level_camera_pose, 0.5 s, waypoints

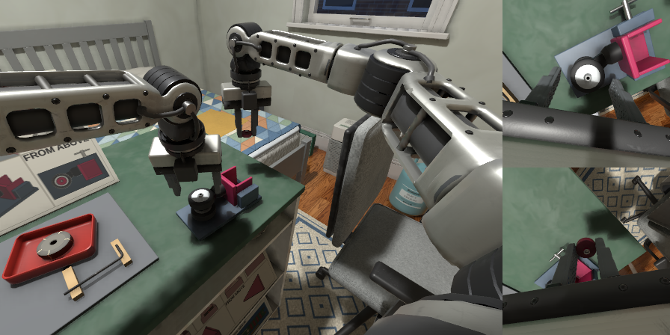R -12 276 524, 0 100 0, 98 0 22, 27. L -109 305 338, -2 98 21, 100 0 9, 70. Base. Camera 1218, 0 60 80, 100 0 0
R497569381500600500598500522027 L473576334498598521600500509070 B500500500

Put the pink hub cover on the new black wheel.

R486569360500600500573500568000 L453572318499599512597504476070
